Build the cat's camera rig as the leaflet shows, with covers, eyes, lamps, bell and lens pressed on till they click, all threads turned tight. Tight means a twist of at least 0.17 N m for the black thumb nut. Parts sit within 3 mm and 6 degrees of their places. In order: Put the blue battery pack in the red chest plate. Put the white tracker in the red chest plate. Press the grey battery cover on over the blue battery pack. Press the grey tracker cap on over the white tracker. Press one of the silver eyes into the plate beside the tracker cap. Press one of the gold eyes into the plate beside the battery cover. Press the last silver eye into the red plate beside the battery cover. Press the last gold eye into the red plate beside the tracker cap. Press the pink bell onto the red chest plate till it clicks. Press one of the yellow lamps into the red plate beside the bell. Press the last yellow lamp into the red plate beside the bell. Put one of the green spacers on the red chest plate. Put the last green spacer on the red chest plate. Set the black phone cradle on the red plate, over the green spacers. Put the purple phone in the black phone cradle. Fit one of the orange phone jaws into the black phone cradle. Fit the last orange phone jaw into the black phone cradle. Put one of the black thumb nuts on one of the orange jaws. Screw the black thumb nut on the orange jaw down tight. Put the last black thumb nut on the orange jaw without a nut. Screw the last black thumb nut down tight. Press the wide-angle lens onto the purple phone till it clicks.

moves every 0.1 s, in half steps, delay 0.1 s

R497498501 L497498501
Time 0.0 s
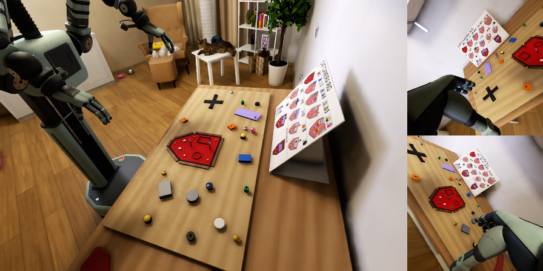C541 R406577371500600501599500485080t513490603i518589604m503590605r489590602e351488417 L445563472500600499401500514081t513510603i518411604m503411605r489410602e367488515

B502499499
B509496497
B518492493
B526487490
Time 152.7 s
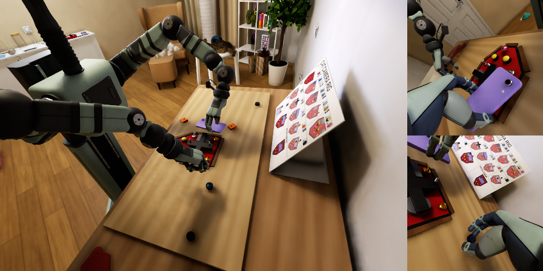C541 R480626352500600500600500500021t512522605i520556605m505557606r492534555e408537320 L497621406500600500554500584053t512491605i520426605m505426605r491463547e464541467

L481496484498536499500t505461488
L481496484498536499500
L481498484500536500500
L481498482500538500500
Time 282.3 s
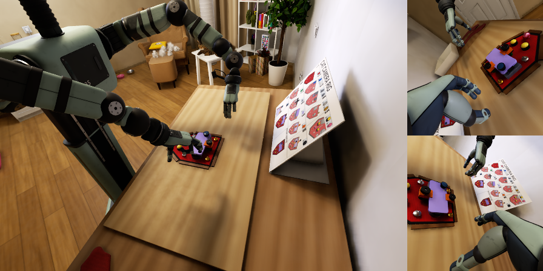C541 R473608354500600500594500535080t512489603i520590604m506589605r492534555e407512316 L514613415500600500521500598032t513483604i520439605m505439605r492467556e470529472

hold
hold
hold
hold
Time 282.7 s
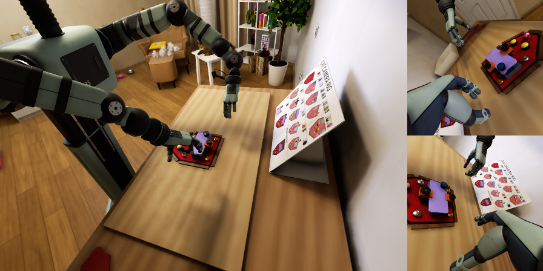C541 R473608354500600500594500535080t512489603i520590604m506589605r492534555e407512316 L514613415500600500521500598032t513483604i520439605m505439605r492467556e470529472

done
